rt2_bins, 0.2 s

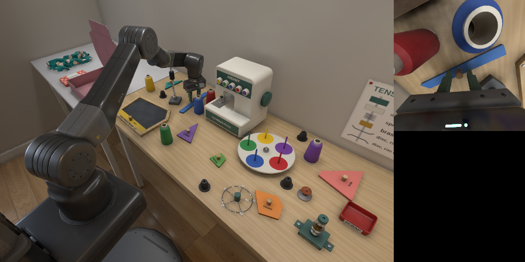R 793 87 29, 7 12 -99, -86 50 1, 36. Base. Camera -74 -506 709, 62 42 -66, 52 -85 -5

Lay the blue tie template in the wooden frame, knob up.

0 128 128 128 128 128 128 255 128 128 128
